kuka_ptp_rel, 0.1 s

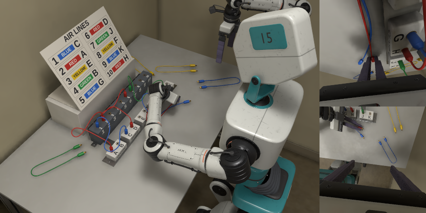R joints -4 123 38 114 -46 102 -139, 307 -316 304, 0 0 -100, 0 -100 0, 128. L joints 69 3 -75 69 -90 60 -40, 480 -192 24, -6 -66 -74, 99 -11 2, 14. Torso joints 305. Base. Camera -19 857 1173, 34 -60 -72, -87 -50 1

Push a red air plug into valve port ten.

R: PTP_REL {A1 -0.07, A2 0.03, A3 -0.01, A4 -0.04, A5 -0.02, A6 -0.03, A7 -0.03}
L: PTP_REL {A1 2.00, A2 0.75, A3 -0.45, A4 3.18, A5 -2.06, A6 -0.27, A7 -0.96}
L: GRIP(0.3)
